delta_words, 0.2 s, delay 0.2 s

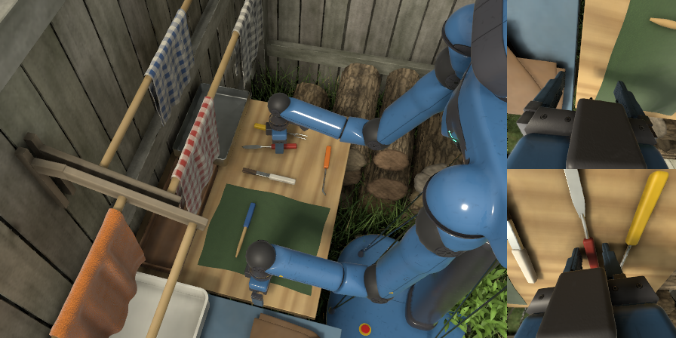R 26 1407 980, 0 100 0, 2 0 100, 40. L -35 1341 446, 0 100 0, 28 0 96, 94. Base. Camera 1423, -4 85 53, 100 5 0

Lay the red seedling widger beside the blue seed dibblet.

R right 0 close 40 L right 0 B500500500
